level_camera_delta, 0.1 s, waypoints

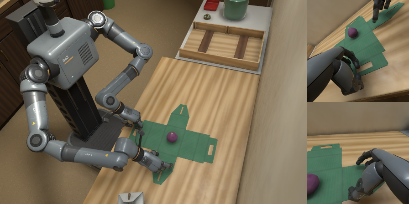R -54 1072 516, 38 83 41, 67 6 -74, 44, tips 17 6 120, 27 89 122, 6 44 75, -13 40 67. L -201 1087 718, 0 100 0, -99 0 14, 5, tips 18 -31 107, 25 -61 109, 6 -44 75, -13 -40 67. Base. Camera 1859, -7 78 63, 100 9 0

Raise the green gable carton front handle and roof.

R501517502500499500501t500499501i500500501m500500500r500500500 L500515500500500500501t500500500i500500500m500500501r500500501 B500500500
